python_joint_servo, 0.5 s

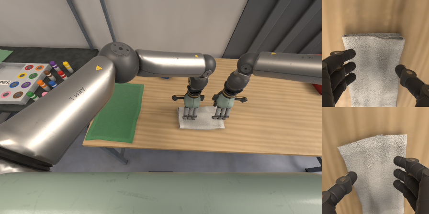R joints 96 51 -118 104 -67 -2 -36, 493 -306 884, -1 0 -100, -100 5 1, 61, tips 0 -40 145, 23 38 147, 0 38 147, -23 38 147. L joints 88 -17 -110 61 -72 7 -13, 495 -150 883, 0 0 -100, 100 -6 0, 66, tips 0 43 145, 23 -41 147, 0 -41 147, -23 -41 147. Torso joints 785. Base. Head 0 57. Camera 125 -3 1498, 54 0 -84, 0 -100 0
right.servo_j([1.675, 0.895, -2.059, 1.812, -1.161, -0.029, -0.628])
right.gripper.move(0.061)
right.move_thumb(0.000, -0.040, 0.145)
right.move_index(0.023, 0.038, 0.147)
right.move_middle(0.000, 0.038, 0.147)
right.move_ring(-0.023, 0.038, 0.147)
left.servo_j([1.533, -0.297, -1.916, 1.069, -1.256, 0.128, -0.235])
left.gripper.move(0.066)
left.move_thumb(0.000, 0.043, 0.145)
left.move_index(0.023, -0.041, 0.147)
left.move_middle(0.000, -0.041, 0.147)
left.move_ring(-0.023, -0.041, 0.147)
torso.move(0.785)
base.move(0.000, 0.000, 0.000)
head.move(0.000, 1.000)

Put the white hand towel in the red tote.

right.servo_j([1.611, 0.864, -2.097, 1.742, -1.073, -0.059, -0.674])
right.gripper.move(0.048)
right.move_thumb(0.000, -0.031, 0.144)
right.move_index(0.023, 0.033, 0.147)
right.move_middle(0.000, 0.032, 0.147)
right.move_ring(-0.023, 0.032, 0.147)
left.servo_j([1.460, -0.337, -1.975, 0.966, -1.205, 0.120, -0.272])
left.gripper.move(0.057)
left.move_thumb(0.000, 0.039, 0.145)
left.move_index(0.023, -0.036, 0.147)
left.move_middle(0.000, -0.036, 0.147)
left.move_ring(-0.023, -0.036, 0.147)
torso.move(0.786)
